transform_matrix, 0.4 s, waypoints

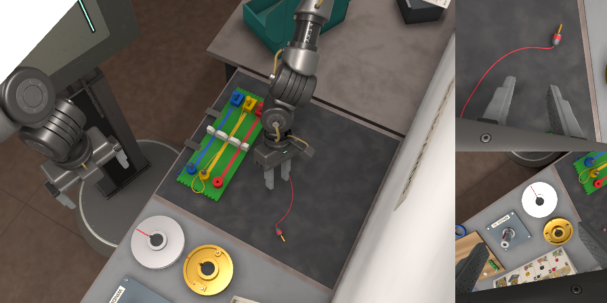R 372 -103 394, 0 0 -100, 0 100 0, 110. L 519 243 101, 32 -24 -92, -11 -97 22, 39. Base. Camera 799 -106 1166, -36 26 -90, 66 75 -5
right matrix: -1.000 0.000 -0.001 0.372 0.000 1.000 0.000 -0.103 0.001 0.000 -1.000 0.394; gripper: 0.110
left matrix: 0.942 -0.114 0.316 0.519 -0.036 -0.969 -0.244 0.243 0.334 0.219 -0.917 0.101; gripper: 0.039
base: 0.000 0.000 0.000

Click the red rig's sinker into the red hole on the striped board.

right matrix: -1.000 -0.001 -0.001 0.372 -0.001 1.000 0.000 -0.103 0.001 0.000 -1.000 0.394
left matrix: 0.689 -0.237 0.685 0.598 -0.164 -0.972 -0.171 0.174 0.706 0.006 -0.709 0.080; gripper: 0.042
